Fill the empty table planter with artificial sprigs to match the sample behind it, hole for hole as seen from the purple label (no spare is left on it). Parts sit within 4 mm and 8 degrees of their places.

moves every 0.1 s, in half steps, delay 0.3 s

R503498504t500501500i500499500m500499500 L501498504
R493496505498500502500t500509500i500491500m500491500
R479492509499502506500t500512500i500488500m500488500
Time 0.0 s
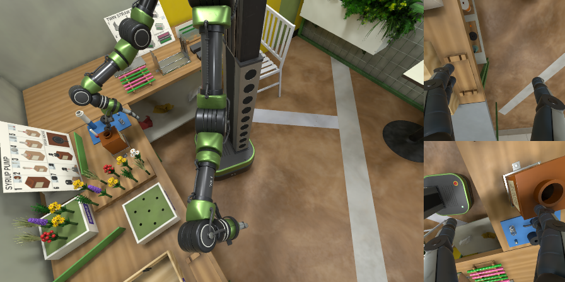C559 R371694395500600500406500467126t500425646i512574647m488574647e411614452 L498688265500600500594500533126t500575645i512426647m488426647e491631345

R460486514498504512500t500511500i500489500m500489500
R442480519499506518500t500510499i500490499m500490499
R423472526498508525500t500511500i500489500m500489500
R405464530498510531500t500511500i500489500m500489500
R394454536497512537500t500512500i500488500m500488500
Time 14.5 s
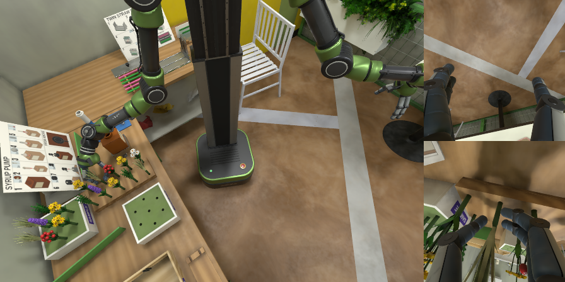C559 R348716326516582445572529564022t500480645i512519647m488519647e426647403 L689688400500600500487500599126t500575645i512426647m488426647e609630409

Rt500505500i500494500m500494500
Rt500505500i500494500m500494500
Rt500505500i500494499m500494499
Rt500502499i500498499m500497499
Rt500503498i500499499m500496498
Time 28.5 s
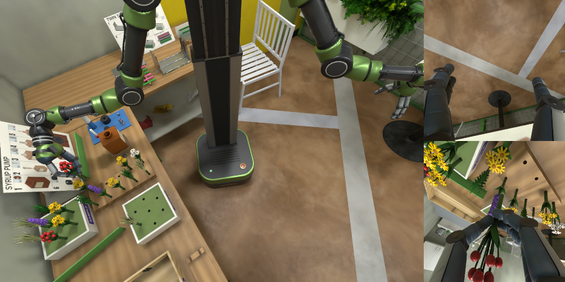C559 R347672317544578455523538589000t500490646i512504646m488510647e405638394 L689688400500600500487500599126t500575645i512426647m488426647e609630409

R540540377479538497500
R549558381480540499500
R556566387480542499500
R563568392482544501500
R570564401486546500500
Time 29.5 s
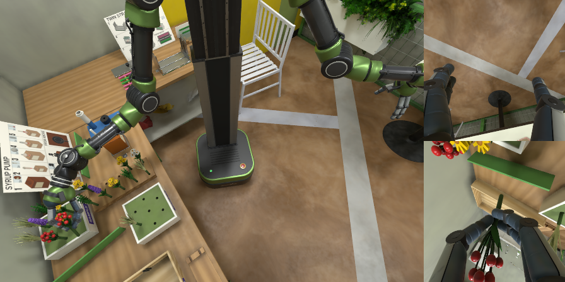C559 R360679269514561422562556555000t500490646i512504646m488510648e421642385 L689688400500600500487500599126t500575645i512426647m488426647e609630409

R587482449502548490500
R591468456506546489500
R594460468510546486500
R600458481512544484500
R611466500513544482500
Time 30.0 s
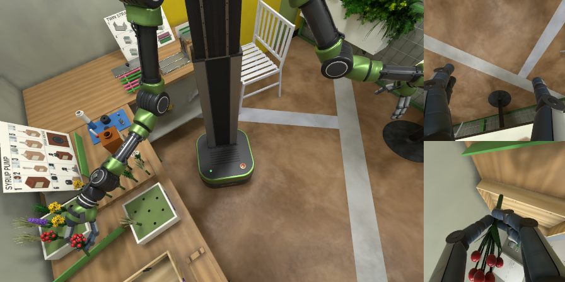C559 R376681254489558419578555530000t500490646i512504646m488510648e431644382 L689688400500600500487500599126t500575645i512426647m488426647e609630409

R620476518515542482500
R629490537515542482500
R631500551515542482500
R629510562516544483500
R622518571516544483500
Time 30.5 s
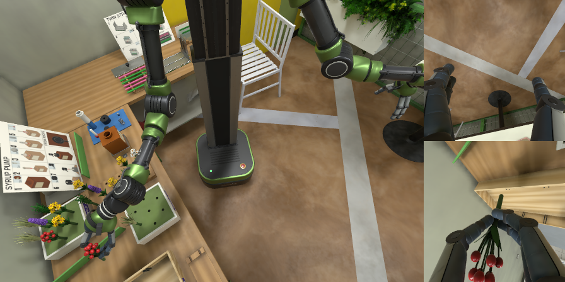C559 R397675251473566430589545507000t500490646i512504646m488510648e440643377 L689688400500600500487500599126t500575645i512426647m488426647e609630409

R605530581514546484500t500502499m500494497
R582542591512546484500
R544560591510544486500
R506572584508538489500
R479576562507528493500
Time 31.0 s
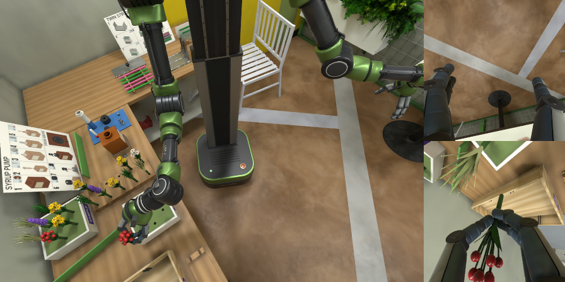C559 R422677263463576447593534484000t500490646i512504646m488510647e449642376 L689688400500600500487500599126t500575645i512426647m488426647e609630409

R467572539505518495500
R472560518
R483548509
R492532503
R496516503
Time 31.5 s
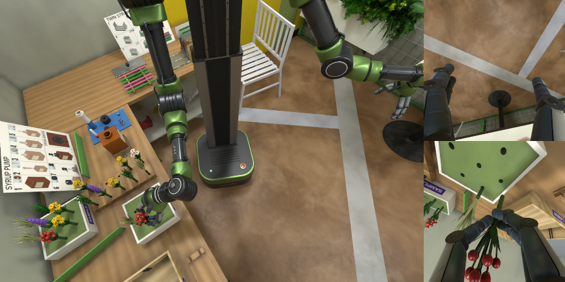C559 R426690278457581461589529464000t500489646i512504646m488510647e451643379 L689688400500600500487500599126t500575645i512426647m488426647e609630409

hold
hold
hold
hold
hold
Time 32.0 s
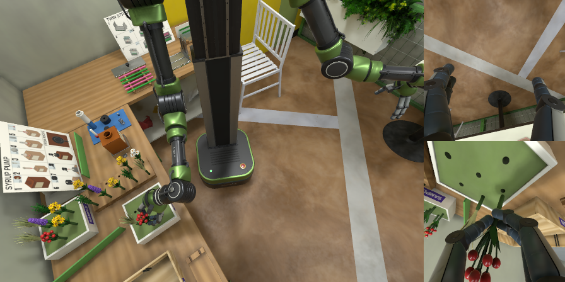C559 R424697279457582462588529463000t500489646i512504646m488510647e450643378 L689688400500600500487500599126t500575645i512426647m488426647e609630409

R498502502
R496504503
R496508503502500500500
R495510505
R497510505
R497512505
R498514502
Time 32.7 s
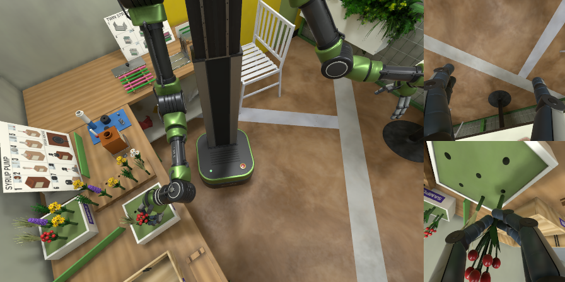C559 R424698279457582462588529463000t500489646i512504646m488510647e450643378 L689688400500600500487500599126t500575645i512426647m488426647e609630409

R498514502
R498514500
R498514500
R498514500
R498514500
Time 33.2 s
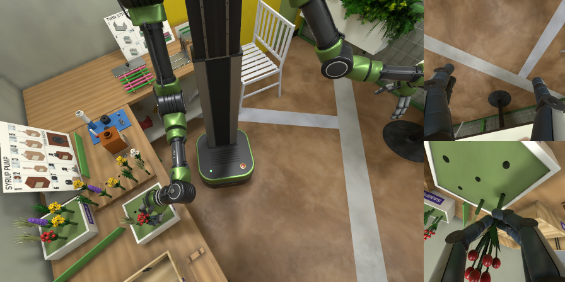C559 R424700279457582463588529463000t500489646i512504646m488510647e450643377 L689688400500600500487500599126t500575645i512426647m488426647e609630409

R498514500
R498514500m500496499
R498514502
R498514502
R498514502
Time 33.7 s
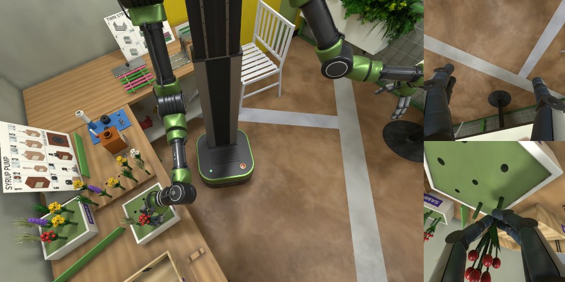C559 R424703279457582463588529463000t500489646i512504646m488510647e450642376 L689688400500600500487500599126t500575645i512426647m488426647e609630409

R498514500
R498514502
R498514502
R498510502
hold
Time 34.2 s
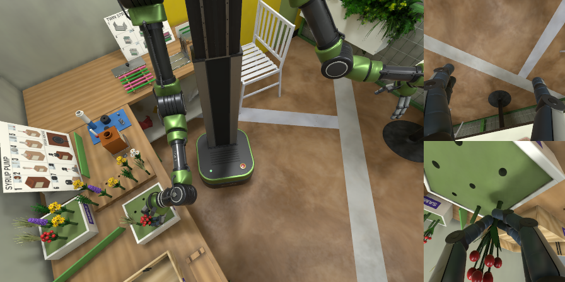C559 R424706279457582463588529463001t500489645i512504646m488510647e451642375 L689688400500600500487500599126t500575645i512426647m488426647e609630409

hold
hold
Rt500502499
Rt500501500m500499500
Rt500499500i500501500m500501500
Rt500498500i500503500m500502500
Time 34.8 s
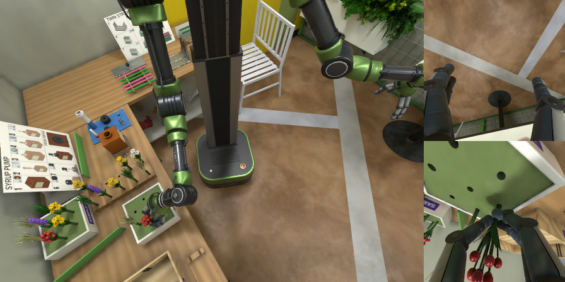C559 R424708279457582463588529463001t500489645i512504646m488510647e451642375 L689688400500600500487500599126t500575645i512426647m488426647e609630409

Rt500496500i500504500m500504500
Rt500495500i500505500m500505500
Rt500492500i500512501m500508500
Ri500511501
Ri500509500m500504499
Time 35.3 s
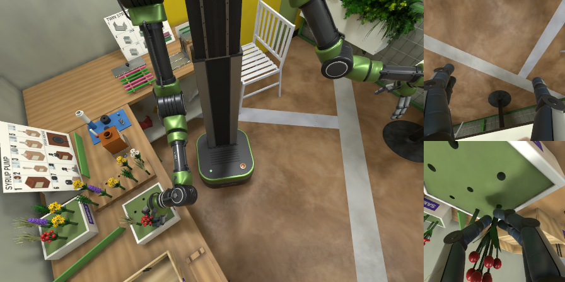C559 R424708279457582463588529463006t500486646i512507646m488513647e451642375 L689688400500600500487500599126t500575645i512426647m488426647e609630409

hold
R500500502i500502500
R510494513
R522488525
R535478545500502500500
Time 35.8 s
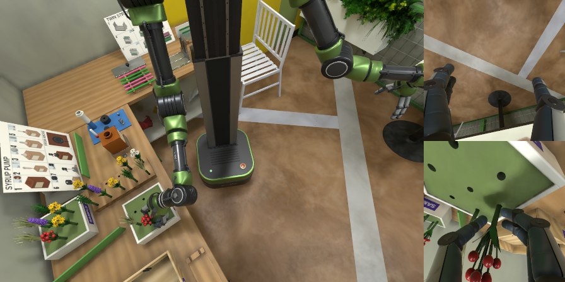C559 R424708279457582463588529463022t500479646i512518646m488519647e451642375 L689688400500600500487500599126t500575645i512426647m488426647e609630409

R540472565500504500500
R534474594498508500500
R522480620498510498500
R504494637498514498500
R487506645498516498500
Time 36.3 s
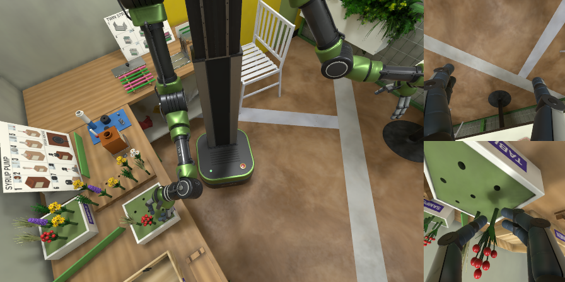C559 R430705286457582463588529462023t500479646i512519647m488520646e451644381 L689688400500600500487500599126t500575645i512426647m488426647e609630409

R475518645498518498500
R467524644500520498500
R460528641500520498500
R454530636500522498500
R438530625500522500500
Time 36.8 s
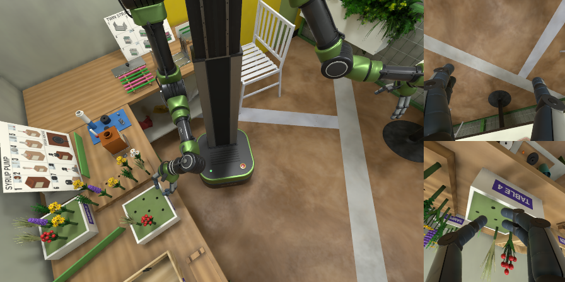C559 R430705313454582466584528453023t500479646i512519647m488520646e447649404 L689688400500600500487500599126t500575645i512426647m488426647e609630409

R427528606502524502500
R419526569503520504500
R420524532503516504500
R432524504
R444522492
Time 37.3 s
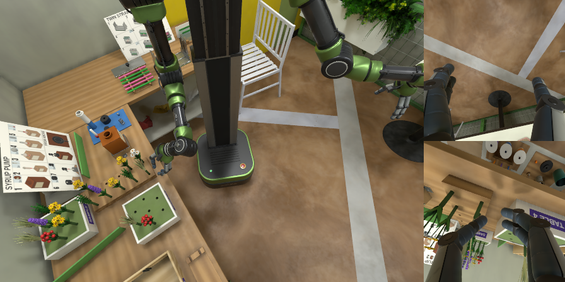C559 R418711338450582473576527441023t500479646i512519647m488520646e443649423 L689688400500600500487500599126t500575645i512426647m488426647e609630409

R458516488
R466510489
R479506493
hold
hold
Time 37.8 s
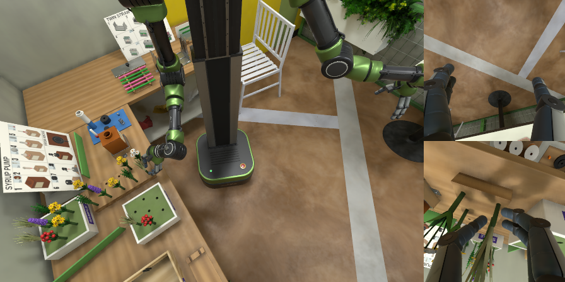C559 R407715339448582477573529438023t500479646i512519647m488520646e445649423 L689688400500600500487500599126t500575645i512426647m488426647e609630409

hold
Rt500505500i500496500m500496500
R498502502i500495500m500495500
Rt500505500i500495500
Rt500505500i500495500m500495500
Rt500505500i500495500m500495500
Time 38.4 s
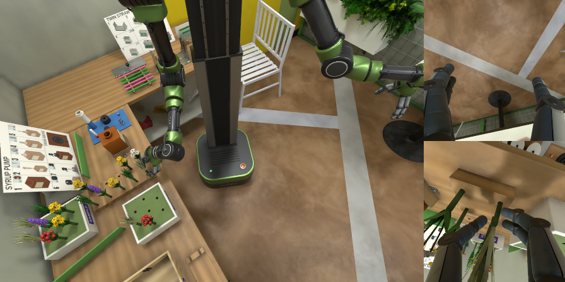C559 R405716338447582477573529438021t500480646i512519647m488519646e445649422 L689688400500600500487500599126t500575645i512426647m488426647e609630409

Rt500505500i500495500m500495500
Rt500505500i500495500m500495500
Rt500506500i500495500m500495500
Rt500500499i500495500m500500499
Rt500503498i500499499m500497498
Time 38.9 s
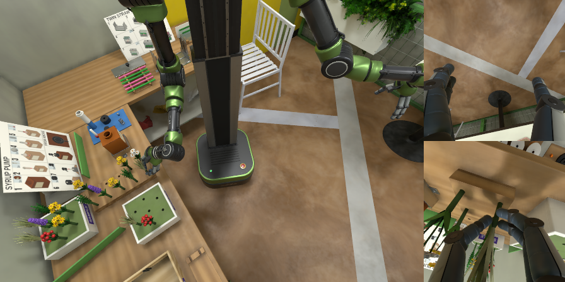C559 R405716338447582477573529438007t500488646i512512647m488512647e445649422 L689688400500600500487500599126t500575645i512426647m488426647e609630409

Rt500504498i500499499m500496498
R498496500
R498484502
R498466502m500495499
R498444502t500502499
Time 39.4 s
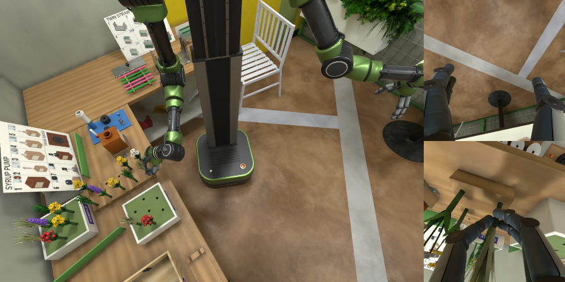C559 R405716338447582477573529438001t500490645i512506646m488511647e445649422 L689688400500600500487500599126t500575645i512426647m488426647e609630409

R500424498
R508406485500496500500
R515394463500490500500
R519398435500482500500
R517412409500474500500
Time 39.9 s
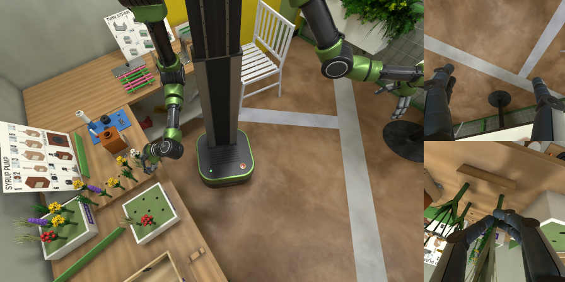C559 R405710338448582477573529438001t500491645i512506646m488511647e445649424 L689688400500600500487500599126t500575645i512426647m488426647e609630409

R502434389500470500500
R484452377500468500500
R467470372500468500500
R456486371500468500500
R456502379498470500500
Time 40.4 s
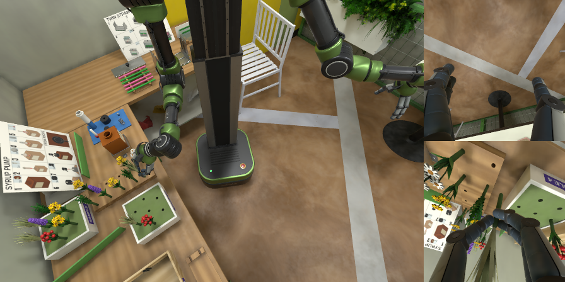C559 R408690325451582471580529447001t500491645i512506646m488511647e445649418 L689688400500600500487500599126t500575645i512426647m488426647e609630409

R459518391498474500500
R471534415498480500500
R483544438498486500500
R493548465
R498544484
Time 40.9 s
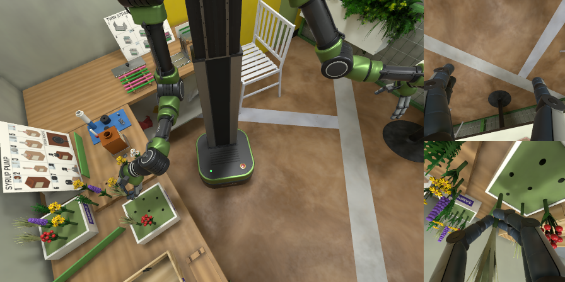C559 R401687299458582461589529465001t500491645i512506646m488511647e445649401 L689688400500600500487500599126t500575645i512426647m488426647e609630409

R497530496
R498516500
hold
hold
Rm500494498
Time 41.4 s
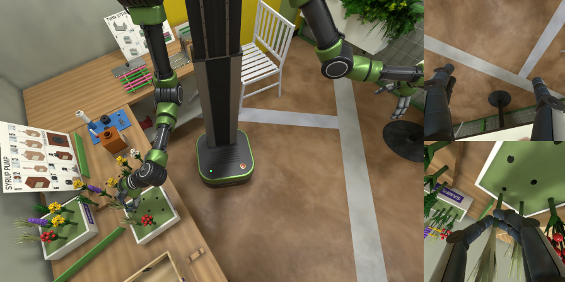C559 R400696291460582459591529470001t500491645i512506646m488511647e444648395 L689688400500600500487500599126t500575645i512426647m488426647e609630409

hold
R498502502500500498500
R497506505497500496500
R497510505495500495500
R497512505493500495500
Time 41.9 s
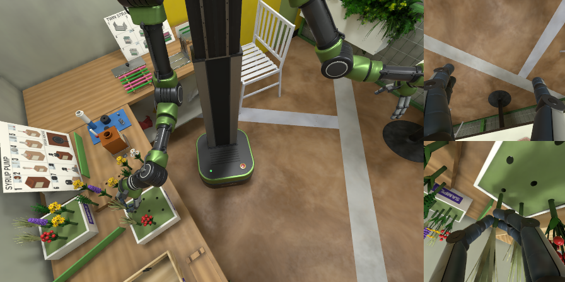C559 R400697290460582458591529470001t500491645i512506646m488511647e444648394 L689688400500600500487500599126t500575645i512426647m488426647e609630409

R497512505
R498514502
R498514502498500498500
R498514502
R498514502
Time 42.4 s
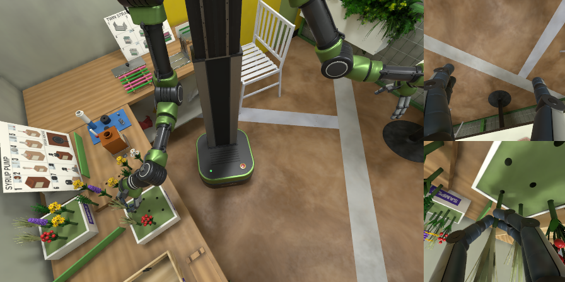C559 R399698291462582456592526470001t500490645i512506646m488511647e444648396 L689688400500600500487500599126t500575645i512426647m488426647e609630409

R496514503
R496514503
R496514503
R498516502
R498514502
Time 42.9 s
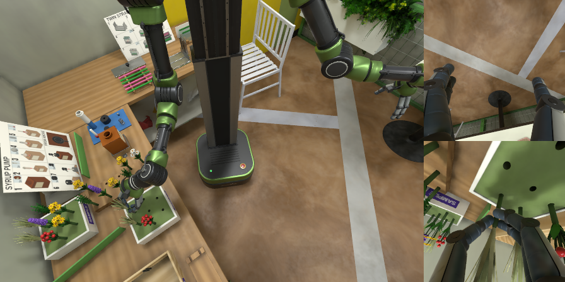C559 R399701291463581455592525469001t500490645i512506646m488511647e444648396 L689688400500600500487500599126t500575645i512426647m488426647e609630409

R498514502
R498514502
R498514502
R498514500
R498514500
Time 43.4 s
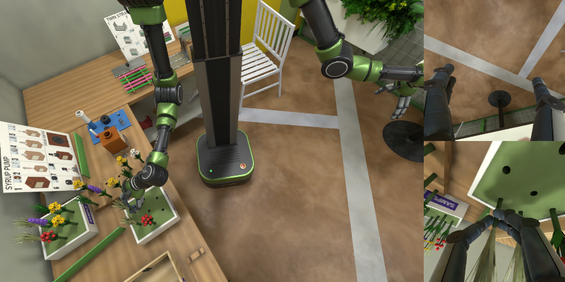C559 R399704291463581455592525469001t500490645i512506646m488511647e444648395 L689688400500600500487500599126t500575645i512426647m488426647e609630409

R498514500
R498512502
hold
hold
hold
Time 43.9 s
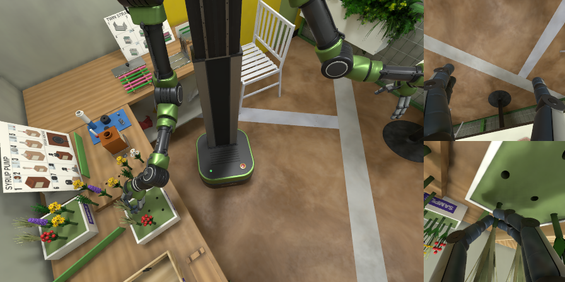C559 R399707291463581455592525469001t500490645i512506646m488511647e444648395 L689688400500600500487500599126t500575645i512426647m488426647e609630409

hold
Rm500497499
Rt500501500m500499500
Rt500499500i500501500m500501500
Rt500498500i500503500m500502500
Rt500496500i500504500m500503500
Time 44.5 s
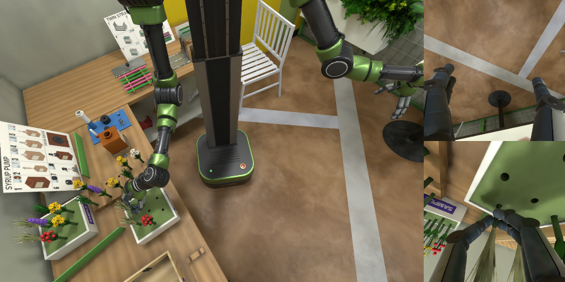C559 R399708291463581455592525469001t500490645i512506646m488511647e444648395 L689688400500600500487500599126t500575645i512426647m488426647e609630409

Rt500495500i500505500m500504500
Rt500491500i500510500m500508499
Ri500509501m500506499
Ri500507501
hold
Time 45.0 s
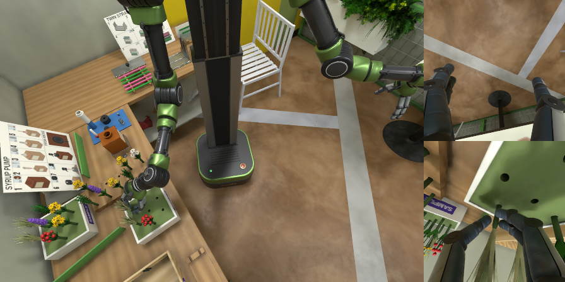C559 R399708291463581455592525469010t500486646i512510646m488515647e444648395 L689688400500600500487500599126t500575645i512426647m488426647e609630409

R498500502i500502500
R508494513
R518488526
R527472545500498502500
R523458561501496506500
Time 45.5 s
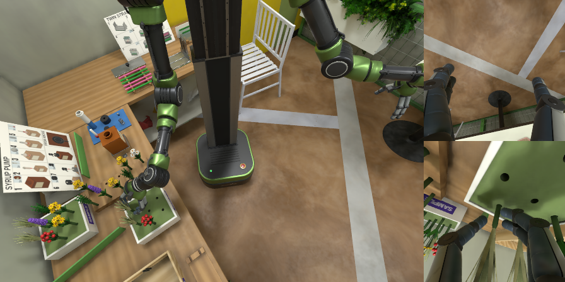C559 R399708291463581455592525469023t500479646i512519647m488520647e444648395 L689688400500600500487500599126t500575645i512426647m488426647e609630409

R499438573502490514500
R467422576501486522500
R433412563500484528500
R409408540498482531500
R393410512497482531500
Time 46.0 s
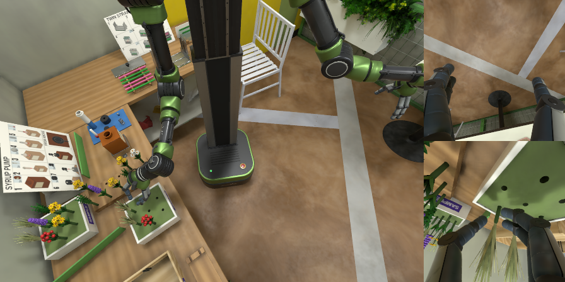C559 R403702299462581455592528472023t500479646i512519647m488520647e445649405 L689688400500600500487500599126t500575645i512426647m488426647e609630409

R388410493495482531500
R386412479491480532500
R383414477487476532500
R380422484485472533500
R380434494482470531500
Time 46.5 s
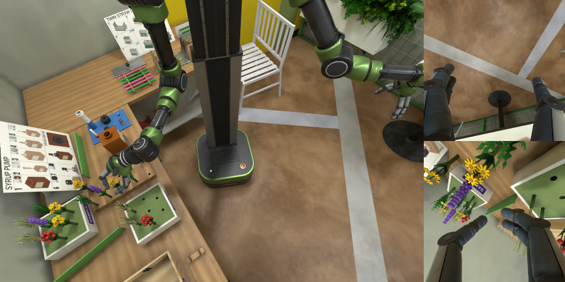C559 R384683306452571448587547483023t500479646i512519647m488520647e446649416 L689688400500600500487500599126t500575645i512426647m488426647e609630409

R382452511484468529500
R389470527487466524500
R399490543493466519500
R414506557496466515500
R430526573503464508500
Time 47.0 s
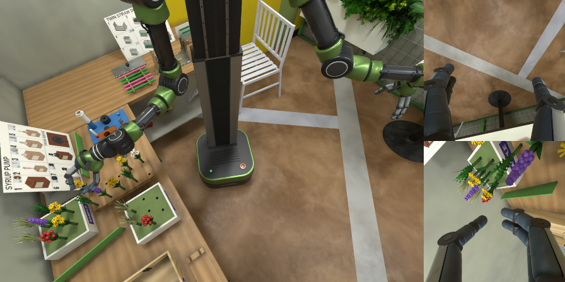C559 R363669303450556434579561493023t500479646i512519647m488520647e446649414 L689688400500600500487500599126t500575645i512426647m488426647e609630409

R448546583510464501500
R469564588517462493500
R489580587523462489500
R504590578526462484500
R514598569529464479500
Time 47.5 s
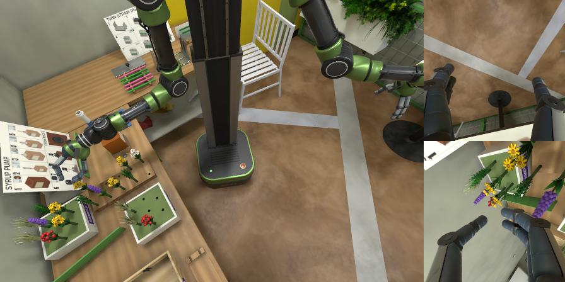C559 R346672315465552422572568513023t500479646i512519647m488520647e447649413 L689688400500600500487500599126t500575645i512426647m488426647e609630409

R521598558531464477500
R525600545531466477500
R531600520533466477500
R535600493531470477500
R538592458529474477500
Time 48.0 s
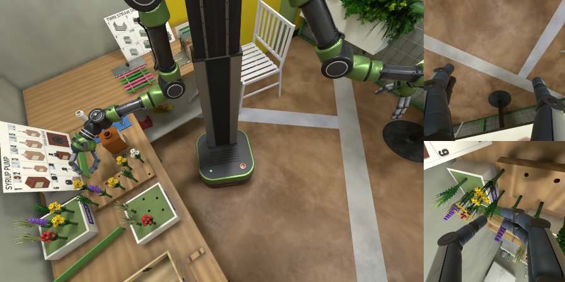C559 R348690329492568427572555543023t500479646i512519647m488520647e444649411 L689688400500600500487500599126t500575645i512426647m488426647e609630409

R536580430523480480500
R524560418518488485500
R512544419513494490500
R506530434
R508520448
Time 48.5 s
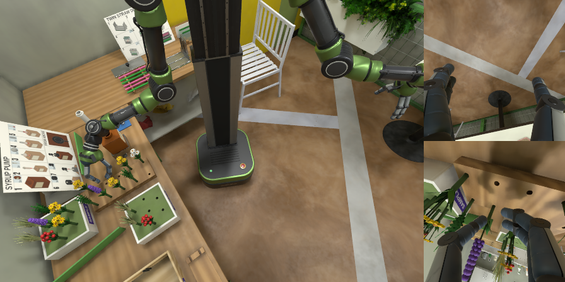C559 R356709324515580442568534565023t500479646i512519647m488520647e435649407 L689688400500600500487500599126t500575645i512426647m488426647e609630409

R511516462
R510510470
hold
hold
hold
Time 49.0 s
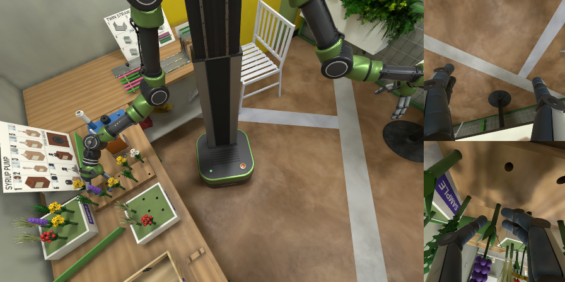C559 R358715312519582446568528567023t500479646i512519647m488520647e428647400 L689688400500600500487500599126t500575645i512426647m488426647e609630409

R498500500
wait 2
Rt500505500i500495500m500495500
R498502502
Rt500505500i500495500m500495500
Rt500505500i500495500m500495500
